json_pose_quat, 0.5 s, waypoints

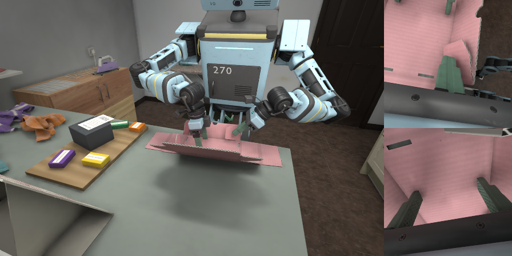R 480 -49 866, -2 21 -98, -100 -9 0, 90. L 404 70 894, 6 -67 -74, -100 -8 -1, 0. Base. Camera 1114 113 1305, -83 -27 -49, -31 95 -1
{"right": {"position": [0.480, -0.049, 0.866], "rotation": [0.070, -0.733, 0.672, 0.077], "gripper": 0.090}, "left": {"position": [0.404, 0.070, 0.894], "rotation": [0.239, 0.685, -0.634, 0.267], "gripper": 0.000}, "base": [0.000, 0.000, 0.000]}

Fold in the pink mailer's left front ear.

{"right": {"position": [0.480, -0.050, 0.853], "rotation": [0.068, -0.733, 0.672, 0.079]}, "left": {"position": [0.419, 0.105, 0.908], "rotation": [0.225, 0.692, -0.638, 0.252]}}
